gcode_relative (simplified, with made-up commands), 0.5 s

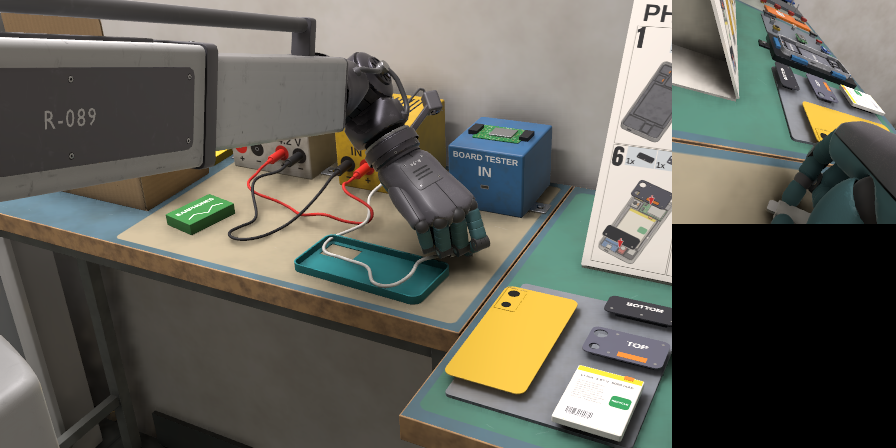R 710 -90 1, 13 -17 -98, -50 -86 8, 0, tips 18 37 104, 19 60 104, 7 33 70, -8 29 64, -18 31 57. Base. Camera -91 -433 505, 75 48 -46, 50 -86 -8

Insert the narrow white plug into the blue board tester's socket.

G91 G1 X-0.3 Y1.4 Z-2.7 A0.6 B1.2 C0.3 S0.0
M100 (thumb) 0.0 -3.7 1.8
M100 (index) -0.8 3.1 1.6
